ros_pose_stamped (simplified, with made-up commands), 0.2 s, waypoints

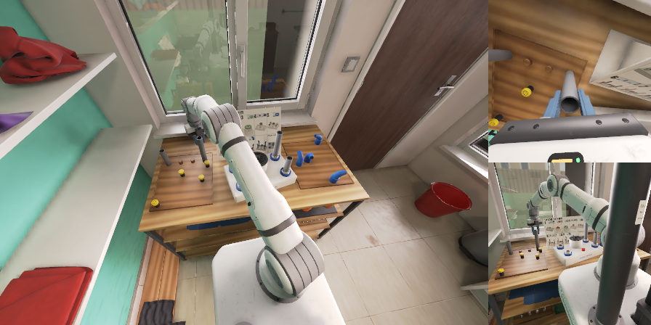R 734 239 172, 0 1 -100, 33 -94 0, 31. Base. Head -12 49. Camera 0 134 790, 65 -13 -75, -20 -98 0
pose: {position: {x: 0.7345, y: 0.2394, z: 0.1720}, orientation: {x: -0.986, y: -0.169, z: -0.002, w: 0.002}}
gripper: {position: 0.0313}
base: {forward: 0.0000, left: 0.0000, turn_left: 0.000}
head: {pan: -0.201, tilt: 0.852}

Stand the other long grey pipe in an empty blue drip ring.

pose: {position: {x: 0.7341, y: 0.2395, z: 0.1759}, orientation: {x: -0.986, y: -0.169, z: -0.002, w: 0.002}}
gripper: {position: 0.0188}
base: {forward: 0.0002, left: 0.0000, turn_left: 0.000}
